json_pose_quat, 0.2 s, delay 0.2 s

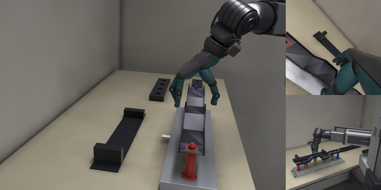R 277 561 967, -11 -17 -98, 90 40 -17, 78, tips 15 0 122, 21 94 122, 4 94 123, -13 94 119, -28 94 102. Base. Camera -15 1224 1214, 54 -78 -32, -81 -58 4
{"arm": {"position": [0.277, 0.561, 0.967], "rotation": [0.000, 0.540, 0.836, -0.100], "gripper": 0.078, "thumb": [0.015, 0.000, 0.122], "index": [0.021, 0.094, 0.122], "middle": [0.004, 0.094, 0.123], "ring": [-0.013, 0.094, 0.119], "little": [-0.028, 0.094, 0.102]}, "base": [0.000, 0.000, 0.000]}

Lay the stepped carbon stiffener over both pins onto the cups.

{"arm": {"position": [0.276, 0.561, 1.043], "thumb": [0.015, 0.001, 0.122], "middle": [0.004, 0.095, 0.123], "ring": [-0.013, 0.095, 0.119]}}
